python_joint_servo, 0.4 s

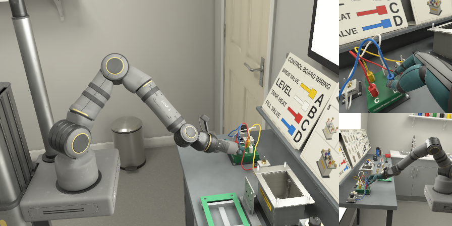R joints 132 -45 128 116 -26 -36 119, 607 68 53, 54 61 -58, 75 -66 0, 2, tips 13 29 104, 13 50 105, 5 37 53. Torso joints 570. Base. Camera 355 -951 718, 2 90 -45, 100 -5 -6
arm.servo_j([2.298, -0.780, 2.233, 2.021, -0.445, -0.635, 2.073])
arm.gripper.move(0.002)
arm.move_thumb(0.013, 0.029, 0.104)
arm.move_index(0.013, 0.050, 0.105)
arm.move_middle(0.005, 0.037, 0.053)
torso.move(0.570)
base.move(0.000, 0.000, 0.000)

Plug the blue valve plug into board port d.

arm.servo_j([2.269, -0.834, 2.195, 2.014, -0.446, -0.658, 2.127])
arm.gripper.move(0.000)
arm.move_thumb(0.016, 0.051, 0.095)
arm.move_index(0.017, 0.029, 0.095)
arm.move_middle(0.005, 0.038, 0.052)
